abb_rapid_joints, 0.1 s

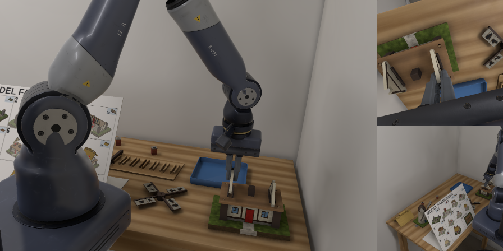R joints 49 35 106 15 35 -70, 344 -275 939, 18 3 -98, -15 99 0, 6. Torso joints 565. Base. Camera -396 -392 1305, 90 29 -32, 32 -94 6
MoveAbsJ [48.9,34.5,106.1,15.3,34.7,-69.8], vmax, fine, tool0;
g_MoveTo 5.6;
Set_torso [565.3];
Set_base [0.0,0.0,0.0];

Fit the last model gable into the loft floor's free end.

MoveAbsJ [48.8,35.4,105.9,15.5,34.0,-70.1], vmax, fine, tool0;
g_MoveTo 0.0;
Set_base [0.2,0.2,0.0];
